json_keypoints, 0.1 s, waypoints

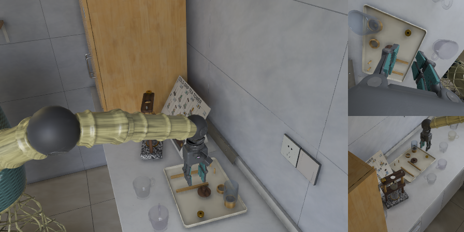R 841 -353 963, 0 1 -100, -100 0 0, 44. Camera 519 -1140 1775, 26 81 -53, 94 -33 -4
{"arm": {"points": [840.4, -354.6, 1083.3, 872.5, -353.3, 963.3, 808.5, -353.1, 963.3]}}

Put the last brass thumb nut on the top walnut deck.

{"arm": {"points": [842.5, -385.3, 1041.7, 875.3, -384.4, 921.8, 810.5, -384.9, 921.6]}}
